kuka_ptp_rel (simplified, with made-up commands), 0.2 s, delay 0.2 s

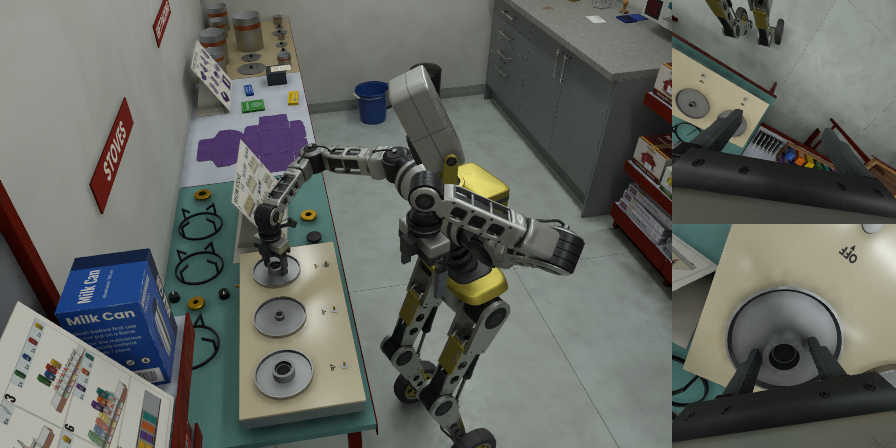R joints 77 57 -87 95 82 -83 13, 463 -298 101, 0 0 -100, -43 90 0, 65. L joints 163 53 -125 94 -49 115 -143, 329 311 490, 0 0 -100, 0 100 0, 110. Torso joints 431. Base. Camera 832 1004 1285, -33 -72 -61, -89 46 -6

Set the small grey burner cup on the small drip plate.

R: PTP_REL {A1 1.43, A2 0.61, A3 0.94, A4 1.01, A5 0.98, A6 -2.09, A7 0.19}
R: GRIP(68.1)
L: PTP_REL {A1 0.04, A2 0.06, A3 0.00, A4 0.05, A5 -0.01, A6 0.02, A7 0.01}
